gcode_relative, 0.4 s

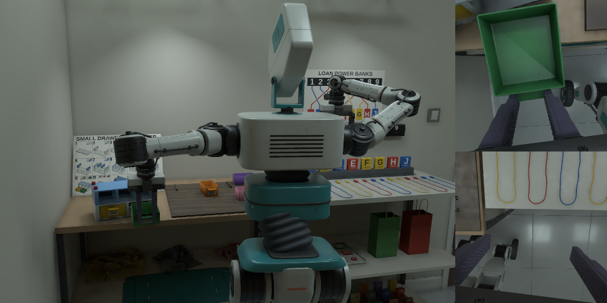R 420 -300 1138, 0 0 -100, 0 -100 0, 128. L 172 483 902, 8 1 -100, 21 -98 0, 39. Base. Camera -1219 321 1416, 98 -9 -19, -9 -100 1

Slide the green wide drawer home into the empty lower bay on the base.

T2 G91 G1 X6.1 Y3.1 Z-0.6 A0.0 B0.0 C0.0 S29.2
